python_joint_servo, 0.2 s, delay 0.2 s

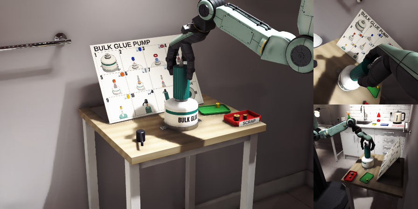R joints -14 -1 113 -7 -76 10, 549 112 197, 0 0 -100, 100 6 0, 62, tips 19 15 149, 31 97 150, 8 97 150, -13 48 79. Torso joints 768. Camera -647 963 607, 80 -50 -34, -53 -85 -1
arm.servo_j([-0.243, -0.024, 1.976, -0.114, -1.321, 0.171])
arm.gripper.move(0.062)
arm.move_thumb(0.019, 0.015, 0.149)
arm.move_index(0.031, 0.097, 0.150)
arm.move_middle(0.008, 0.097, 0.150)
arm.move_ring(-0.013, 0.048, 0.079)
torso.move(0.768)

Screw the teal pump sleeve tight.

arm.servo_j([-0.080, 0.021, 1.926, 0.290, -1.367, -0.458])
arm.move_index(0.031, 0.096, 0.150)
